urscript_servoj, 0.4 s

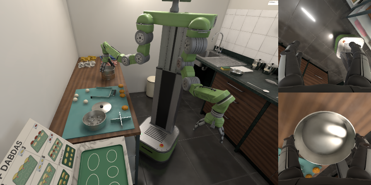R joints 91 3 55 53 123 143 -143, 72 -667 103, -1 0 -100, -100 7 1, 126, tips 19 -83 143, 18 82 142, -18 83 141, -18 -83 142. L joints 44 -25 69 68 58 -145 103, 343 453 83, 0 0 -100, 0 -100 0, 126, tips 18 74 147, 18 -74 147, -18 -74 147, -18 74 147. Torso joints 701. Base. Camera 1035 411 708, -70 -47 -54, -57 82 3
servoj([1.5861, 0.0517, 0.9584, 0.9234, 2.1504, 2.5011, -2.4989]) # right
rq_move(0) # right
set_thumb([0.019, -0.083, 0.143]) # right
set_index([0.018, 0.082, 0.142]) # right
set_middle([-0.018, 0.083, 0.141]) # right
set_ring([-0.018, -0.083, 0.142]) # right
servoj([0.7731, -0.4441, 1.1989, 1.1880, 1.0078, -2.5309, 1.8056]) # left
rq_move(0) # left
set_thumb([0.018, 0.074, 0.147]) # left
set_index([0.018, -0.074, 0.147]) # left
set_middle([-0.018, -0.074, 0.147]) # left
set_ring([-0.018, 0.074, 0.147]) # left
set_torso([0.701])
set_base([0.000, 0.000, 0.0000])

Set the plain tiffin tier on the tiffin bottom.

servoj([1.5260, 0.3579, 0.8028, 0.7344, 2.2059, 2.4318, -2.5138]) # right
set_thumb([0.018, -0.073, 0.147]) # right
set_index([0.018, 0.069, 0.147]) # right
set_middle([-0.018, 0.069, 0.147]) # right
set_ring([-0.018, -0.070, 0.148]) # right
set_base([0.000, 0.000, -0.0004])
